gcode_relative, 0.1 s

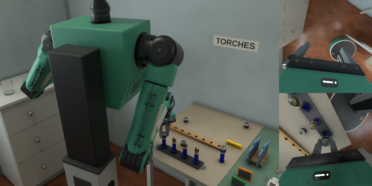R 276 -160 872, 1 0 -100, -79 62 -1, 27. L 453 480 993, 0 0 -100, 0 -100 0, 110. Base. Camera -763 -580 1661, 79 42 -44, 45 -89 -4

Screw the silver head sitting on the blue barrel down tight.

T1 G91 G1 X0.0 Y0.0 Z0.0 A0.0 B-0.1 C1.9 S41.8
